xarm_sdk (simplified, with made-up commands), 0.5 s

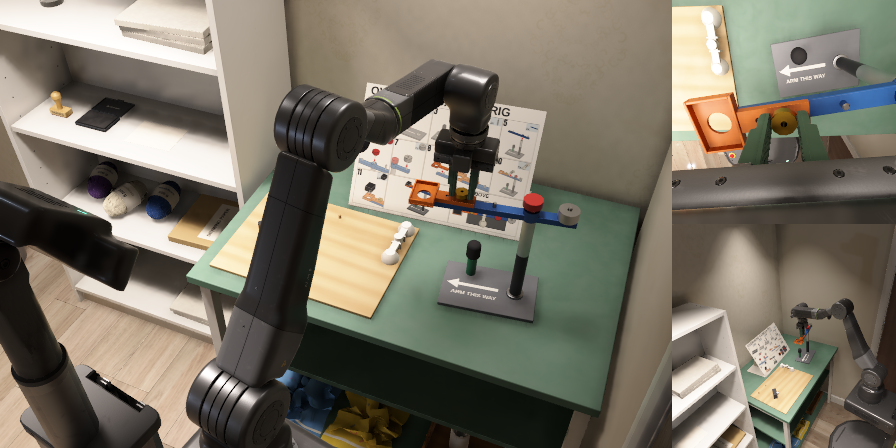R 651 -77 271, 0 0 -100, 22 -98 0, 26. Camera -343 -483 1143, 60 43 -67, 56 -83 -3
arm.set_servo_cartesian([650.6, -76.7, 270.8, 179.8, -0.1, 12.5])
arm.set_gripper_position(198)

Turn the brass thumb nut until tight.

arm.set_servo_cartesian([651.0, -75.8, 268.8, 179.9, 0.0, 23.7])
arm.set_gripper_position(283)
